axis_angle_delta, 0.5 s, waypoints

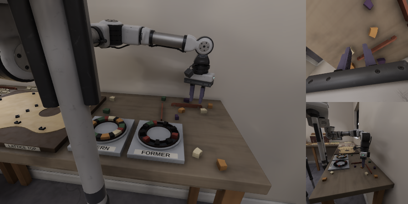R 438 -535 932, -1 0 -100, 64 77 -1, 29. Base. Camera -157 -253 1220, 89 -14 -44, -14 -99 2

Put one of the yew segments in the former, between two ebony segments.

position: 4.9 -10.0 -2.1; rotation: -0.05 -0.01 1.00 12.4
base: 0.0 0.0 0.0
